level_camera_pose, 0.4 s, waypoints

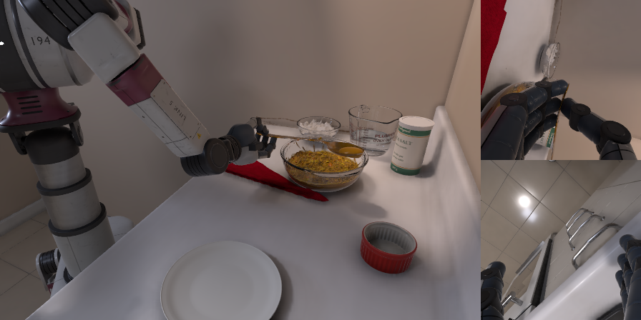R -475 373 229, 0 100 0, 94 0 33, 126, tips 0 -75 145, 23 74 147, 0 74 147, -23 74 147. L 50 295 708, 55 16 82, -4 -98 22, 0, tips 0 8 144, 23 -1 146, 0 -6 146, -23 -9 147. Camera 426, -2 46 89, 100 4 0
R381593307500600500594500533126t500500500i500500500m500500500r500500500 L512574427555516582496402522000t500500500i500500500m500500500r500500500

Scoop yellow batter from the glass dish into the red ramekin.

L520574412573515567500403522000t500475485i500513493m500515493r500522488
